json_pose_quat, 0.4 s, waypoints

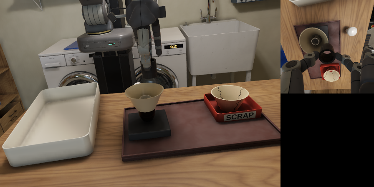R 566 335 227, 0 0 -100, -100 -6 0, 42, tips 0 -34 175, 30 107 171, 0 31 178, -30 96 176. Camera 1251 457 440, -88 -21 -42, -17 98 -11
{"arm": {"position": [0.566, 0.335, 0.227], "rotation": [0.000, 0.729, -0.685, -0.003], "gripper": 0.042, "thumb": [0.000, -0.034, 0.175], "index": [0.030, 0.107, 0.171], "middle": [0.000, 0.031, 0.178], "ring": [-0.030, 0.096, 0.176]}}

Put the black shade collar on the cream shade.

{"arm": {"position": [0.621, 0.324, 0.215], "rotation": [-0.003, 0.781, -0.625, 0.002], "gripper": 0.027, "thumb": [0.000, -0.019, 0.172], "middle": [0.000, 0.007, 0.171], "ring": [-0.030, 0.095, 0.176]}}
